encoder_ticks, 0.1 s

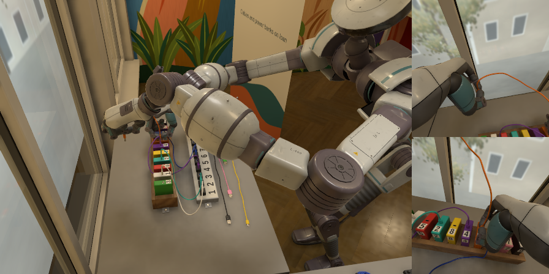R joints 87 36 -53 104 37 -73 70, 842 -61 104, 12 35 -93, 98 -16 7, 0, tips 23 46 133, 28 67 136, 9 56 78. L joints 120 41 -74 85 65 -66 62, 944 151 295, 12 -35 -93, -98 -16 -6, 0, tips 27 -45 134, 28 -68 135, 9 -56 79. Torso joints 370. Base. Camera 811 942 880, -12 -78 -61, -99 15 0
3043,2454,1440,3230,2468,1213,2848,0,23,46,133,28,67,136,9,56,78,3415,2510,1211,3013,2789,1300,2750,0,27,-45,134,28,-68,135,9,-56,79,370,0,0,2048

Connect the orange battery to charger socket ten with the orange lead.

3036,2452,1438,3222,2465,1223,2846,0,28,71,118,33,43,118,9,56,79,3415,2507,1211,3009,2790,1301,2747,1,29,-68,121,33,-46,119,9,-56,79,370,0,0,2048
